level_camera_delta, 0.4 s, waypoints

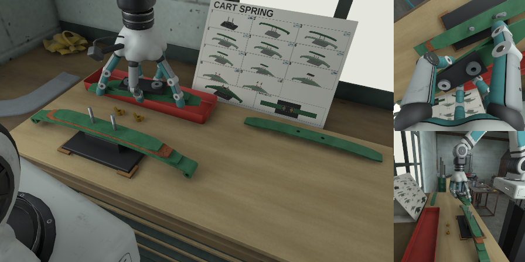R -111 366 554, -3 100 0, 18 1 98, 33, tips 0 -29 146, 91 -31 144, 12 19 146, -12 19 146, -90 -31 144. Base. Camera 546, 1 66 75, 100 -2 0

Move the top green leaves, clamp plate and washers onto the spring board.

R594557512500475503484t500530482i498502501m499476488r501476488l501502501 B500500500
